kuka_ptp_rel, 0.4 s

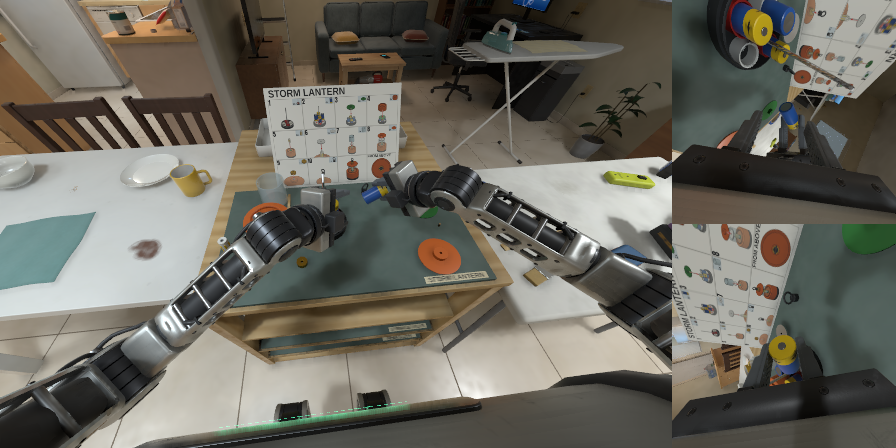R joints 29 47 -43 115 32 -53 -77, 520 -165 946, 71 33 -62, -44 -49 -76, 32. L joints 23 16 -50 116 10 -59 -52, 451 -59 963, 66 -57 -48, 53 -10 84, 59. Torso joints 460. Base. Head -6 51. Camera 116 -8 1327, 63 -7 -78, -11 -99 0

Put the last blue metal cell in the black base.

R: PTP_REL {A1 -8.26, A2 1.60, A3 5.84, A4 5.87, A5 3.10, A6 5.13, A7 11.48}
R: GRIP(22.3)
L: PTP_REL {A1 -1.41, A2 -1.64, A3 1.34, A4 0.35, A5 -0.75, A6 -0.37, A7 3.23}
